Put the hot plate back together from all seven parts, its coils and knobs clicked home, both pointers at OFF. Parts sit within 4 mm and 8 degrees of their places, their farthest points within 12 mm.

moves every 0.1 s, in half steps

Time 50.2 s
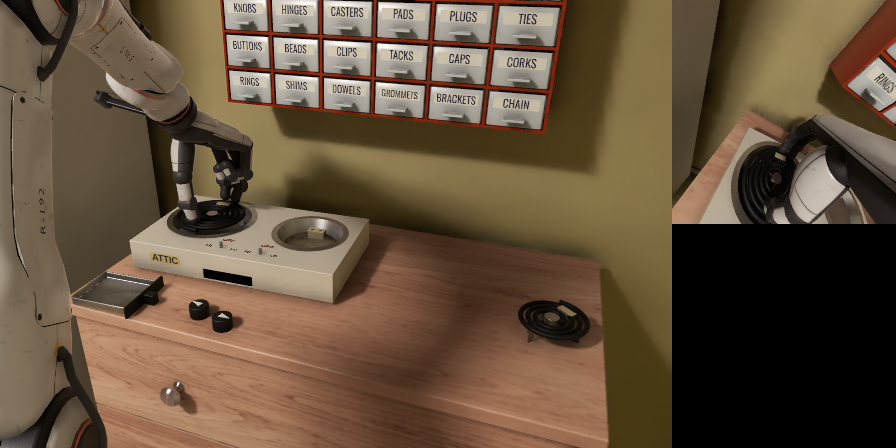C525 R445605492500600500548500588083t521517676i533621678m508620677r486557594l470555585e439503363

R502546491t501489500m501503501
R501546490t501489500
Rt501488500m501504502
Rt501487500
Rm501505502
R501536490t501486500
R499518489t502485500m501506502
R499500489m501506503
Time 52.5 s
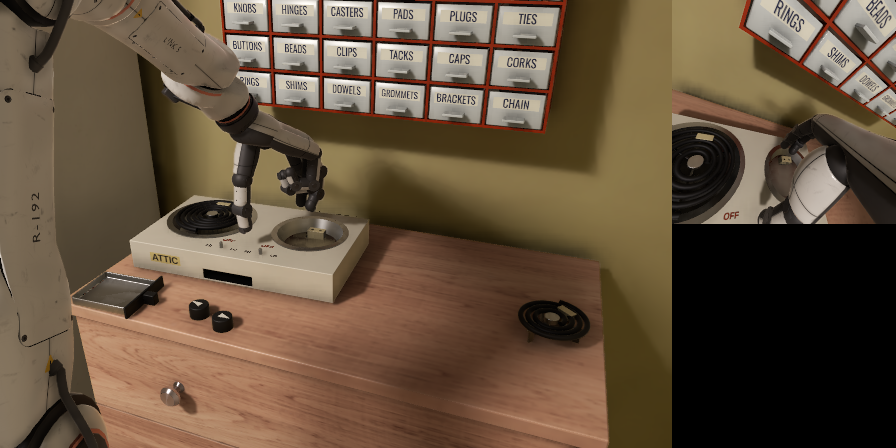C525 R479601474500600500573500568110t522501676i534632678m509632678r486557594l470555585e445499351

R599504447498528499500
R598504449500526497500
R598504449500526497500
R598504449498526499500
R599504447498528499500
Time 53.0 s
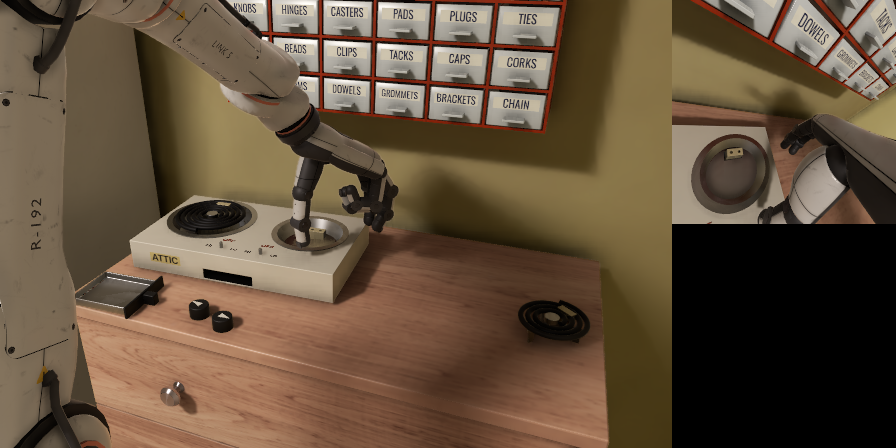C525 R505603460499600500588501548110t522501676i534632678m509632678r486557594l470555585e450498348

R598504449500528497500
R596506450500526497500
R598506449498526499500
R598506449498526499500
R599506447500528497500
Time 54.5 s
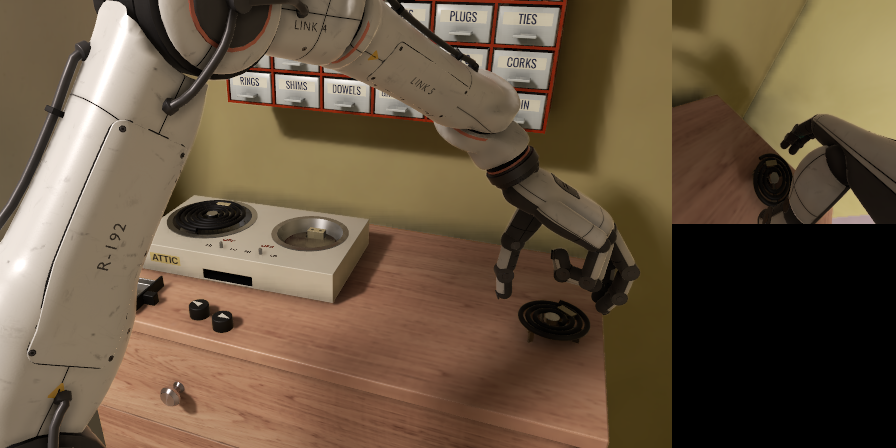C525 R577610424499600499598501482110t522501676i534632678m509632678r486557594l470555585e475507356

hold
hold
R498498499
hold
R497508497
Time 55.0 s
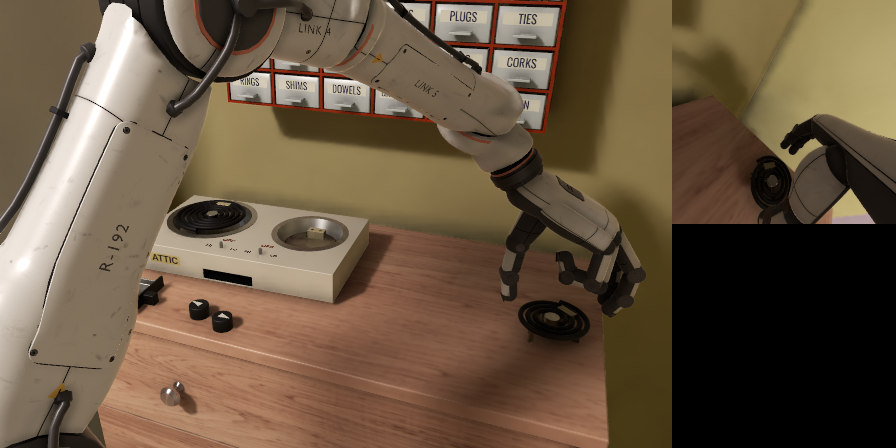C525 R578610423500600499598500480110t522501676i534632678m509632678r486557594l470555585e476507356

R494524495
R494534495
R497532497
R498522499
hold
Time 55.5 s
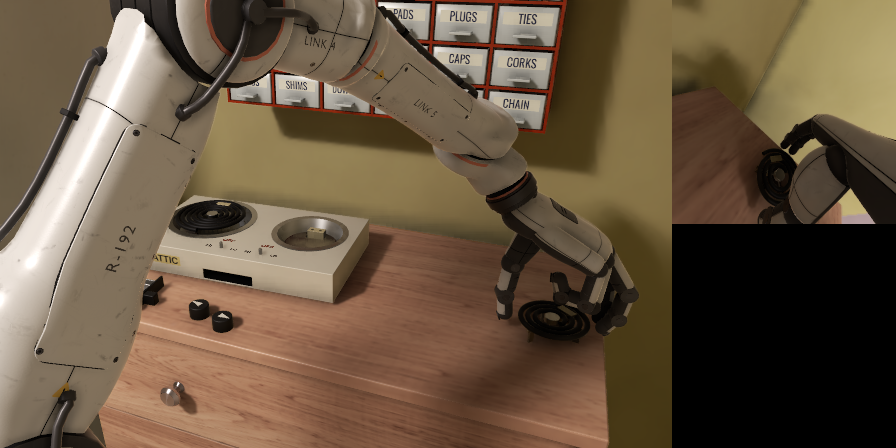C525 R578618422500600499598500480110t522501676i534632678m509632678r486557594l470555585e477509358

R500500497
hold
hold
R498498499
hold
R497498500
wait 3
Rt500508501i500495500m500495500
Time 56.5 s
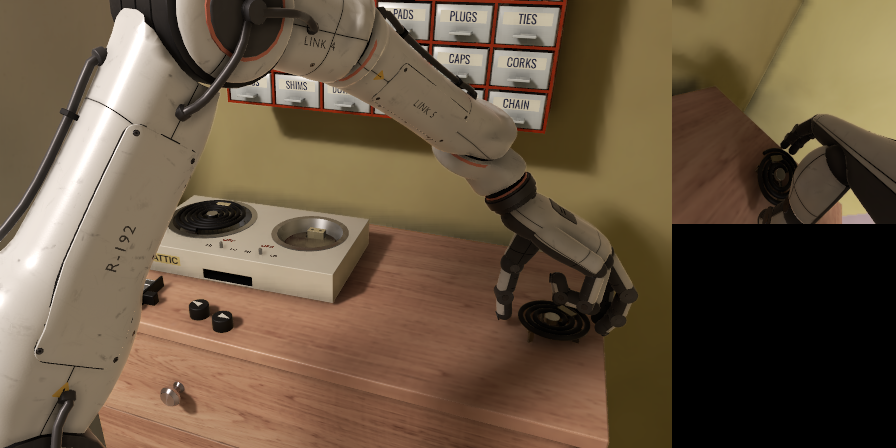C525 R578618423500600499598500480110t522501676i534632678m509632678r486557594l470555585e477509358

R500498497500502500500t500513501i500489500m500489500
Rt500513500i500489500m500488500
Rt500509500i500489500m500489500
Rt500500499i500499500m500500499r500500499
Rt500508500i500498500m500499499r500500496l500500497
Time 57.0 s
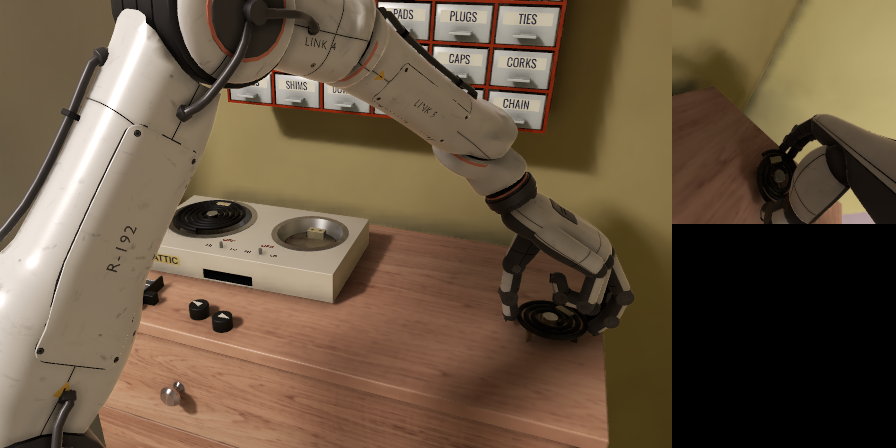C525 R578618422500600499598500480091t522509677i534622678m509621678r486557594l470555585e477509358

Rt501516500i499496500m500496499l501500496
Rt501517500i499494500m500494499r500500496l501501496
Rt501518499i499489500m500490499r500500496l501501496
Rr500500496
R497496497r500501496l501501497
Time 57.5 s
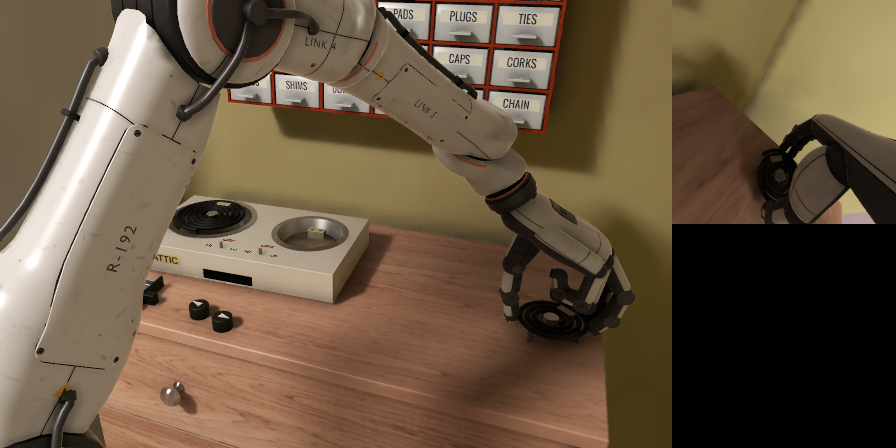C525 R578618422500600499598500480089t522512677i534622678m509622678r486557587l470557579e477509358

R485490506500496500500r500501496l500501497
R472482515500492500500
R451474527500488500500r499501496l500501497
R436472535500486500500
R423472545500482500500r499501497l500501497
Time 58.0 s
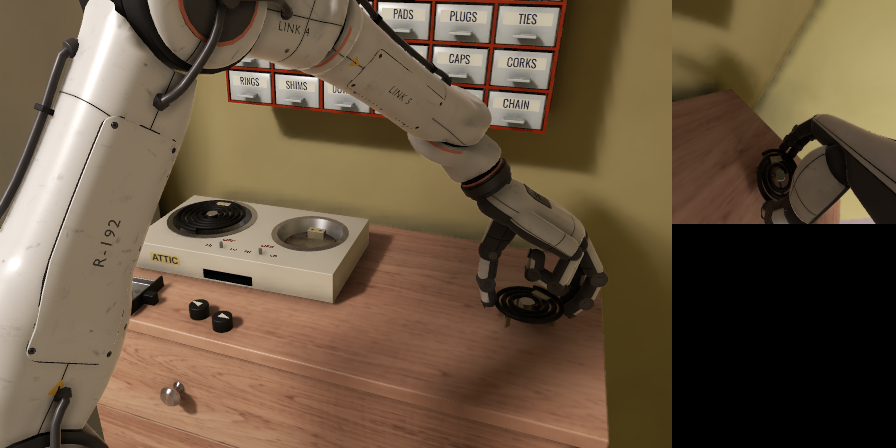C525 R568614428500600499599499488089t522512677i534622678m509622678r486558582l470558574e471506356

R415472549499480502500
R409472552500478503500r500502499l500501499
R411474550502478501500
R412476552502478501500
R409476552500478503500r499502499
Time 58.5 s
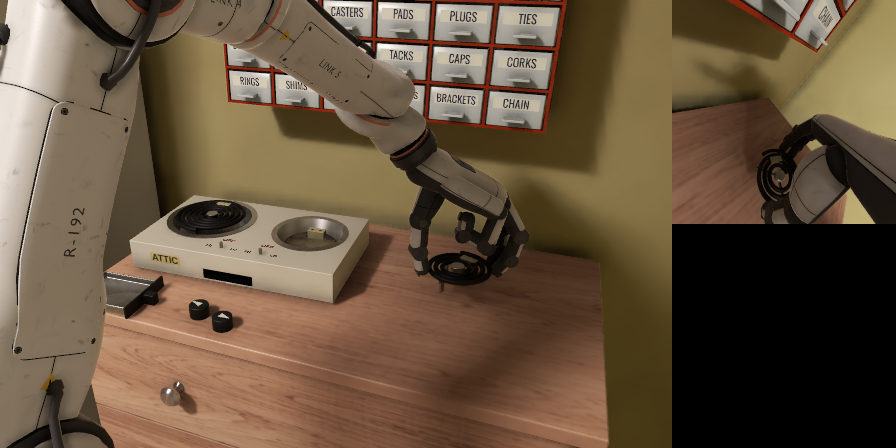C525 R547608441501600499600499505089t522512677i534622678m509621678r486560580l469559572e461501354

R409476552500478503500
R411478550500478503500
R409478552502476501500
R412480552502478501500
R409482552500478503500
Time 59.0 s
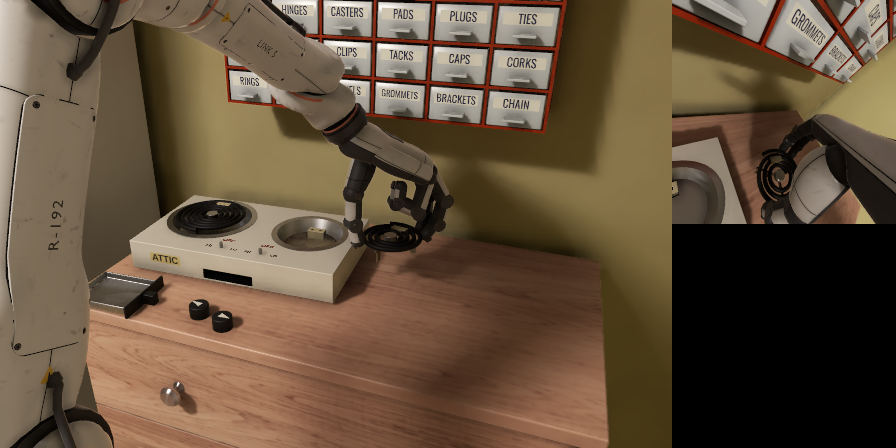C525 R520601457501600499596499528089t522511677i534622678m509621678r485561579l469560572e454500353

R409484552500478503500
R409486552502478501500
R414490550502478501500
R422496547500480503500
R435504537500484503500
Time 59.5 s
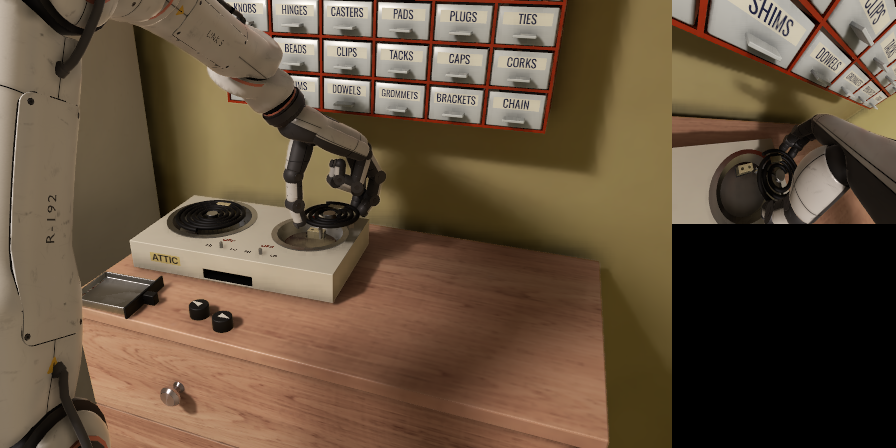C525 R499599471501600499589499545089t522511677i534622678m509621678r485561579l469560572e449501356

R457510524503488503500
R474514512503492503500
R492510504
R498502499
hold
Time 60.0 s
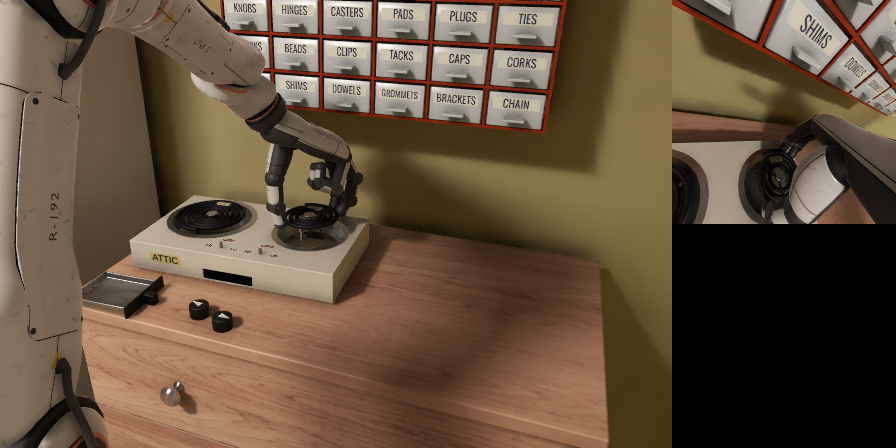C525 R490602476500600499585500552089t522512677i534622678m509621678r485561579l469560572e448501358

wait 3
R503496497
hold
hold
R501498496
hold
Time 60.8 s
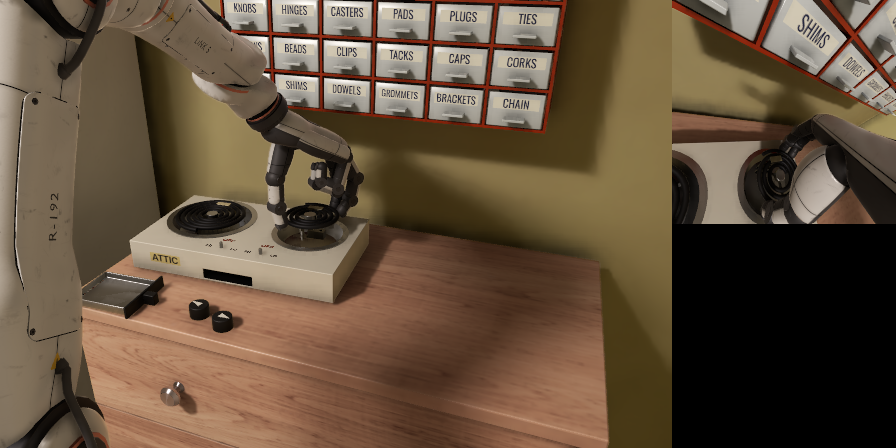C525 R490602476500600499585500552089t522512677i534622678m509621678r485561579l469560572e448501358

hold
R500504497500502500500
R500510497
R501514498
R501512498501502498500
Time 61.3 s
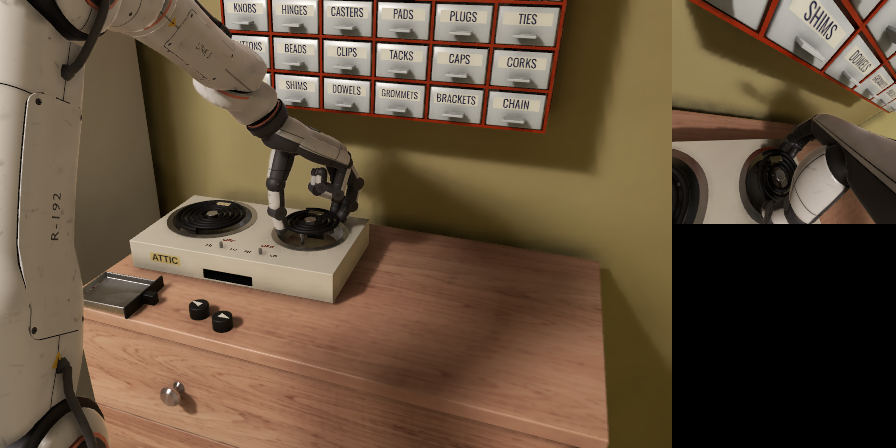C525 R490604476500600499586500551089t522512677i534622678m509621678r485561579l469560572e448502359

R501514496
R498512496
R500506497
R500500497
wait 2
Rt501509500i500495500m500496500
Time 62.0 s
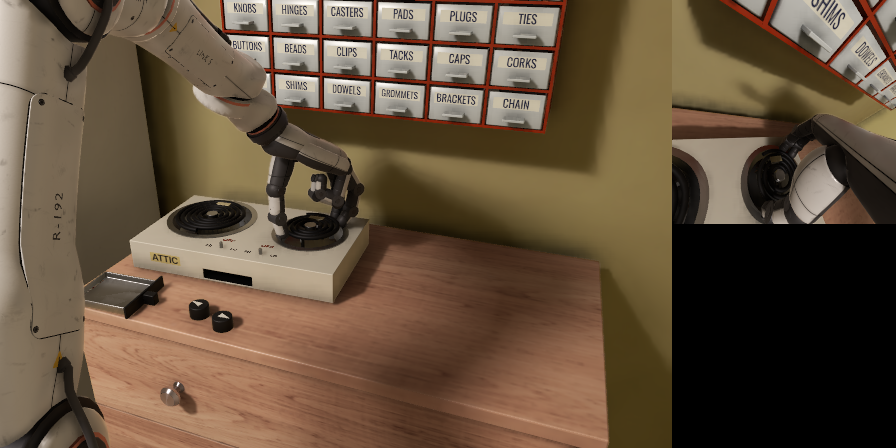C525 R490607476500600500586500550089t521512677i534622678m509621678r485561579l469560572e448502360

Rt500499500i500499500m500499500
Ri500501500m500501500
R500500497t500499500i500502500m500502500
Rt500498500i500502500m500502500
Rt500497500i500503500m500503500
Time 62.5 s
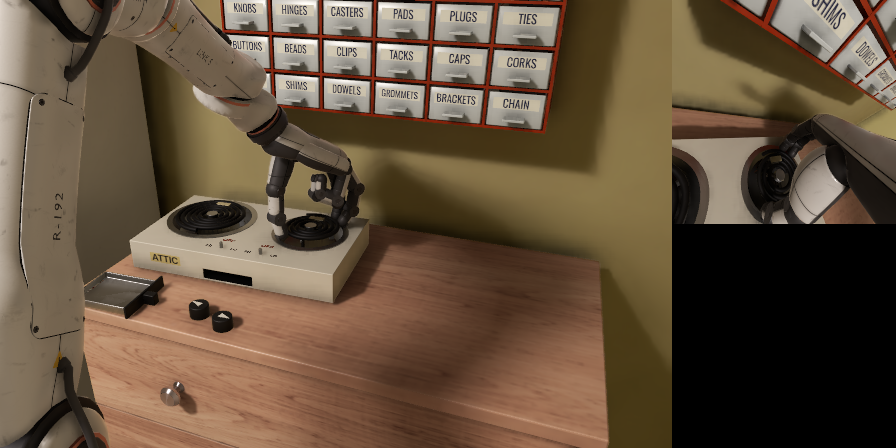C525 R490607476500600499586500550093t521510677i534625678m509624678r485561579l469560572e448502360

Rt500495500i500503500m500504500
Rt500495500i500502500
Rm500501500
Rt500497500
R501496496r501500500l499500500
R501488496
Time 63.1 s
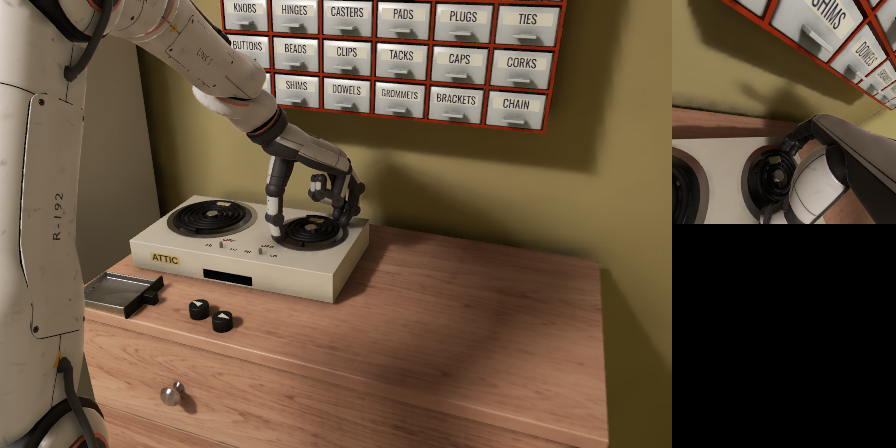C525 R490607476500600499586500550102t521504677i534627678m509627678r485561579l468560572e448502360

R501480496r501499502l500499502
R498476496t500501500r500500505l501497506
R498482496r499498505l501498504
Rt500502500r500495506l502498507
R500496497t500501500r500497506l501500504
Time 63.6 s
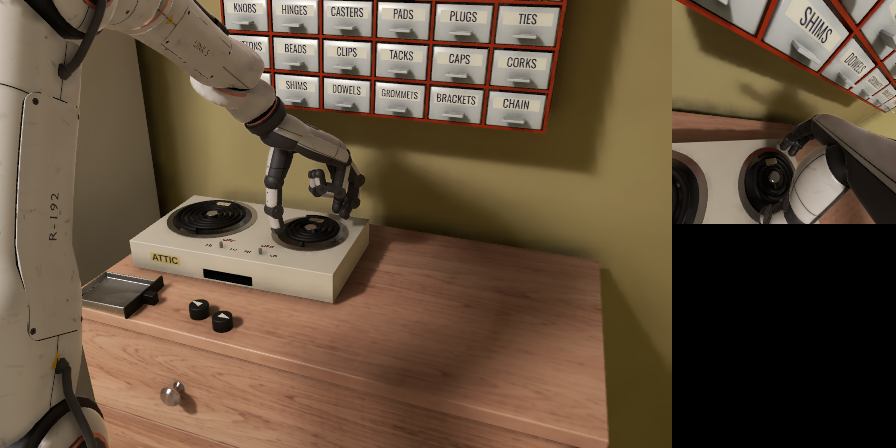C525 R490603476501600500586500550101t521505677i534627678m509627678r486557587l469556580e448501358

Rr500498505l500501504
Rl500500502
Rt500505500i500495500m500494500r500500504l501498504
Rt500511500i500490500m500489500l501498503
Rt500512500i500489500m500488500
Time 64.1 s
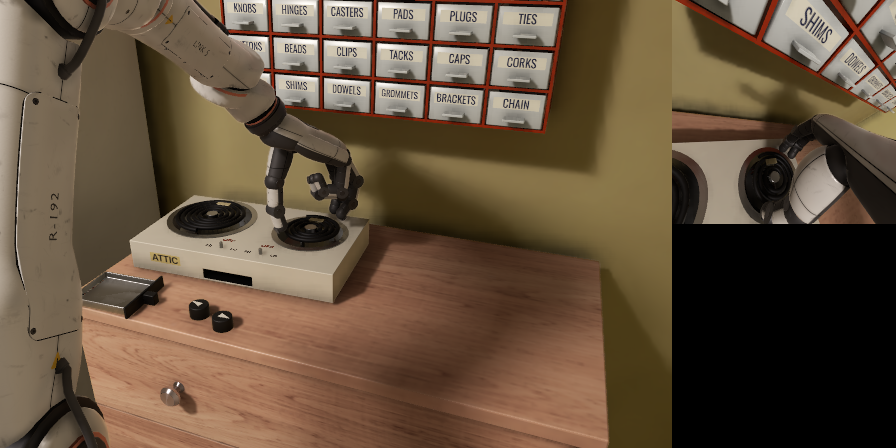C525 R490603476501600500586500550090t521510677i534622678m509621678r486556593l470555585e448501358

Rt500511500i500489500m500488500
Rt500510500i500489500m500495500
Rt500508500i500495500m500495500
Rt500502500i500496500m500496500
Rt500502500
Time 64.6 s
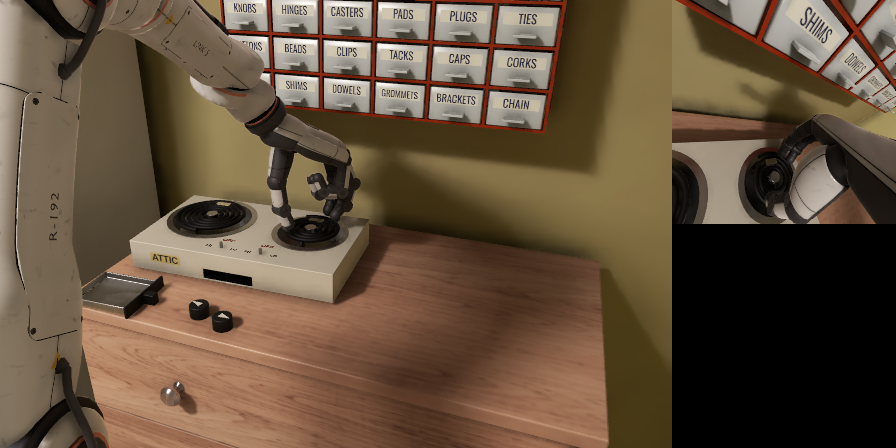C525 R490603476501600500586500550063t522524677i534608678m509608678r486557593l469555585e448501358

Rt500503499i499496499m500498499l501500499
Rt500501500i500499500m500499500l501500500
R500502497t500501500
R500508497
R500514497
R501516496
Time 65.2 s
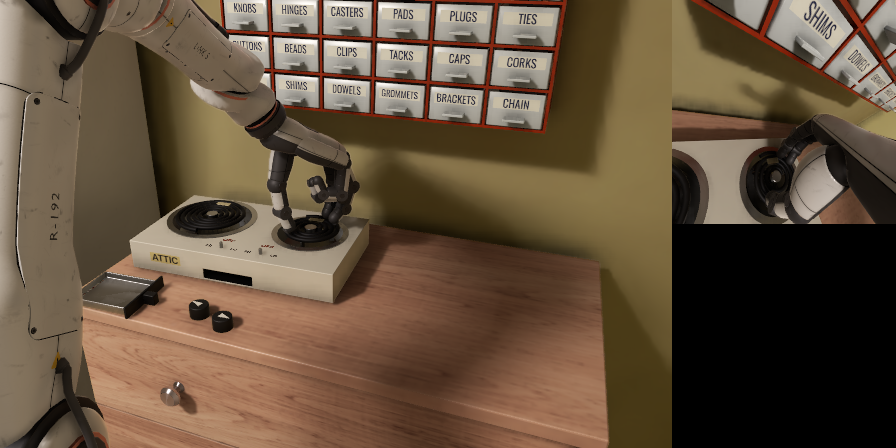C525 R490605476501600500586499551060t521526676i534607678m509607678r486557593l470555585e448502359

R501522496
R501530496
R501536496m500501500
R500544494497500500500i500501500
R500546494
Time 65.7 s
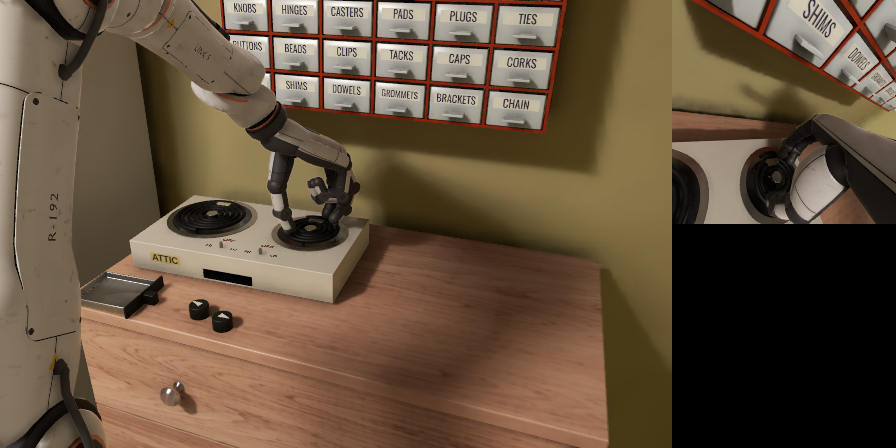C525 R490605476500600501586499551060t520525676i533606678m509606677r486557593l470555585e448502359

Ri500502500
Rt502502501m501502501
Rt501503501i500500501m500500501
Rt501506500i500498500m500498500r500501497l500501497
R500536494m500499500l500500498
R501518493t501502500i500501500m501501501r500500499l500500499
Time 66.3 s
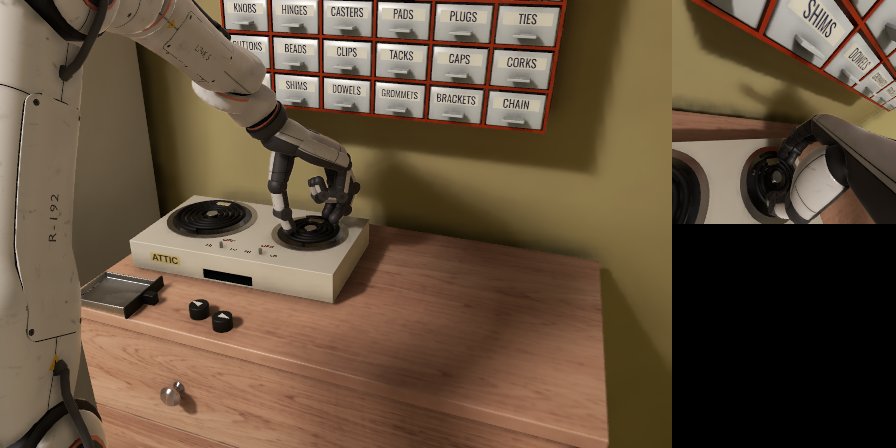C525 R490605476500600500586500551060t520526676i533607678m508607677r486557591l470556583e448502359

R502498494t501498500i500503501m501503501r500500502l500500502
R501482496t501496500r500500503
R501474496i500503500m500503500
R501480496
hold
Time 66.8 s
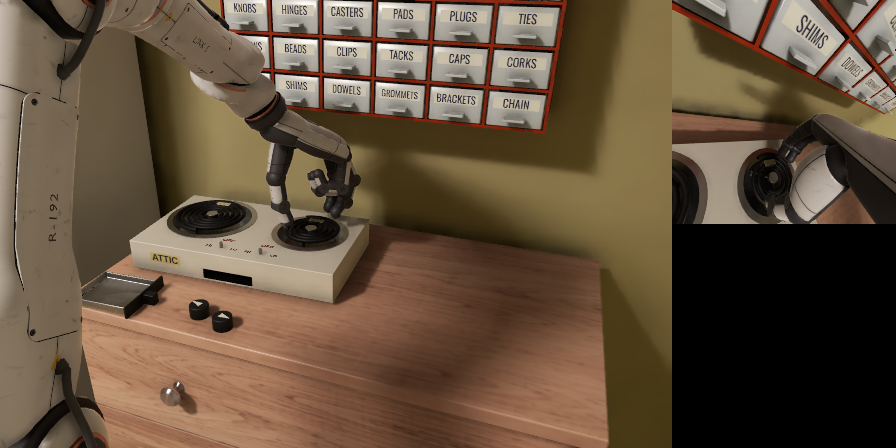C525 R490602476500600499586500551066t521523676i533610678m509610678r486557594l470556585e448501358

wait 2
R500498497
R498498496t500504500i500497500m500497500
R491494482500502500500t500509500i500492500m500492500
R480490465500504500500t500512500i500488500m500488500
R465492442500506500500t500502500i500499500m500499500
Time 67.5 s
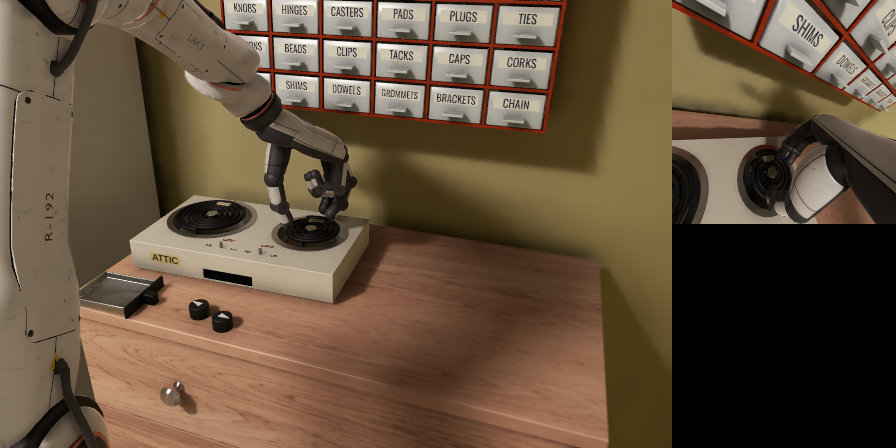C525 R488601472500600499587500549051t521531676i533603678m509603678r486557594l470556585e447500355

R455498426500508500500t501511498i500496499m500496498r500500497l501500498
R449504415500510500500t500501500i500497500m500497500r499500500l501500500
R447508414499510502500t500502501m500496501
R447514411499510502500t500498501i500501501m500501501r500500501l500500501
R447516411499510502500t501512498i500495499m500496499r500500498l500500498
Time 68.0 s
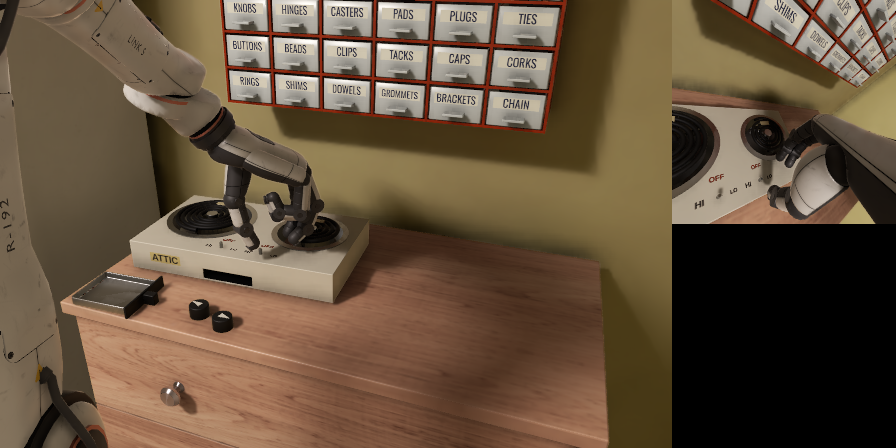C525 R474602451501600500591499542043t521535677i533599678m509599678r486557594l470556585e443495337

R447520414496510502500t500501500i500499500m500499500r500500501l500499500
R450524416496510502500t499498500r500500501l500500501
R452532420497508503500
R459536431497508503500
R473538451
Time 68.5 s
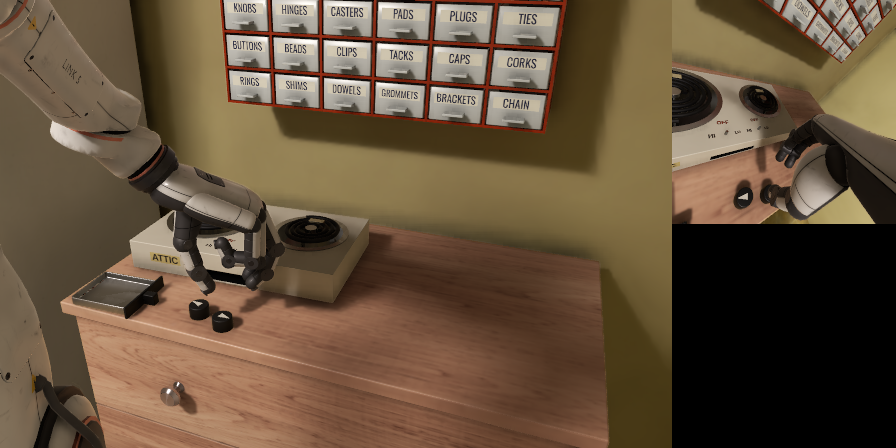C525 R462608432501600500594499535041t521536676i533598678m509598678r486557594l469556585e442494324

R486532473
R496518489
R500506497499502502500
hold
hold
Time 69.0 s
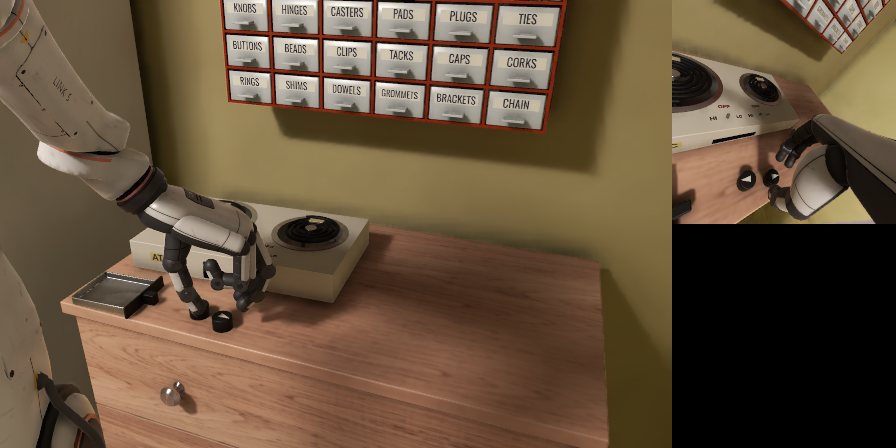C525 R459614427500600499595500532041t521535676i533598678m509598678r486557594l469556585e442494324

hold
hold
hold
R500500500
hold
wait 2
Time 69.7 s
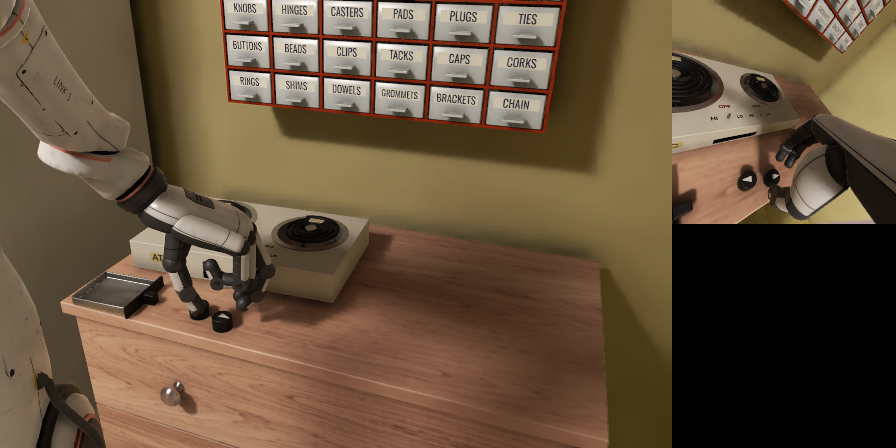C525 R459614427500600499595500532041t521535676i533598678m509598678r486557594l469556585e442494325

R501514498
R501528498
R501532498
R501524498
R501514498
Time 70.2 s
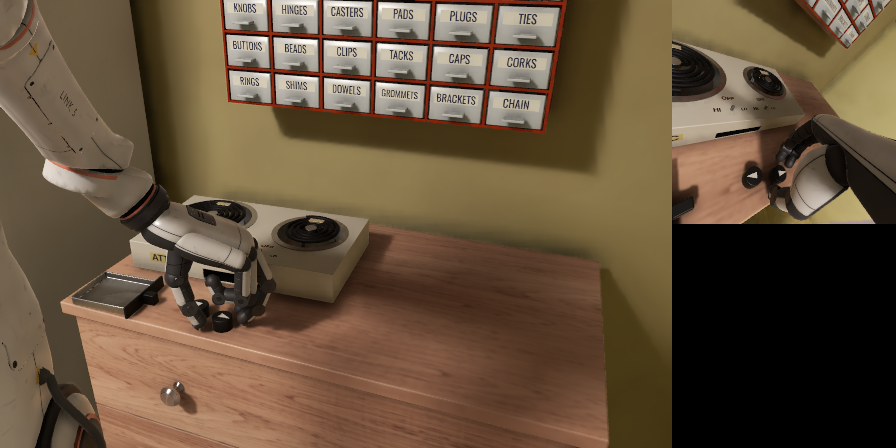C525 R459620427500600499595500532041t521535676i533598678m509598678r486557594l469556585e441494329

hold
hold
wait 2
Rt500504500i500494500m500494500
R500498497499500502500t500510500i500489500m500489500
Rt500510500i500488500m500488500
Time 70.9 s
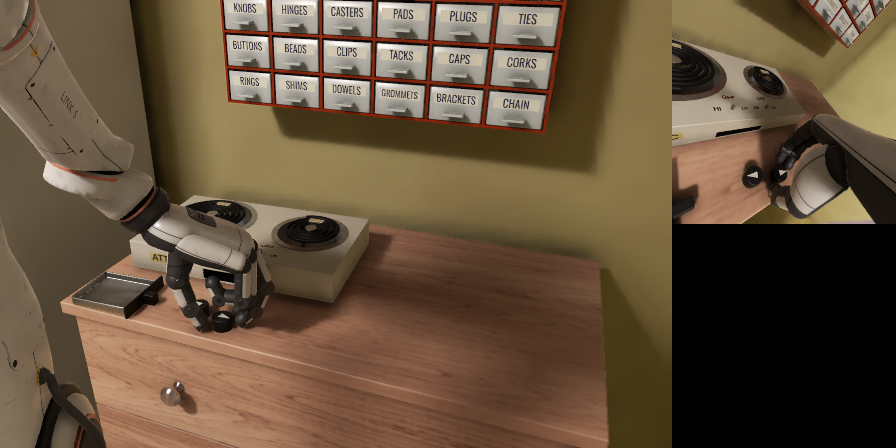C525 R459620427500600499595501532031t521540676i534592678m509592678r486557594l469556585e441494329

Rt500510501i500494500m500494500
R501500498t500498500i500499500m500499500
Rt501508497i499495498m499495497r500500498l501500498
Rt502518493i498490496m499490495r500500496l501500496
R501500498t503526491i498487495m499488494r500500496
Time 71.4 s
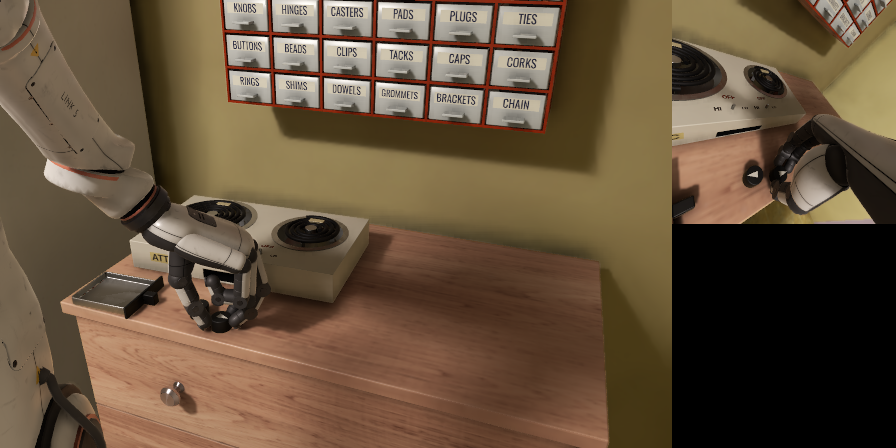C525 R459620427500600498595501532021t521544676i533586678m509586677r486557592l470556583e441494329

Rt503526491r500500496l501501496
Ri498486496m500488496r500500496l501501496
R501498498500498500500r500500496
R503492503500494500500m500488495r500501496l500501497
R503484505500488500500r500501496l500501497
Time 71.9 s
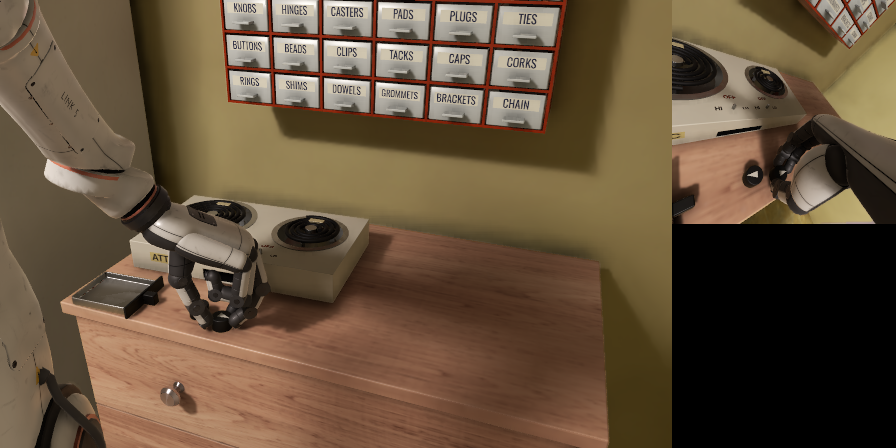C525 R459620427500600498594501534019t521546676i534586678m509586678r486557586l470557577e441494329

R505480509500480500500
R508480512502474501500r499501496l500501497
R507478516503468500500
R509476518501466498500
R509476518500466500500r500502499l500501499
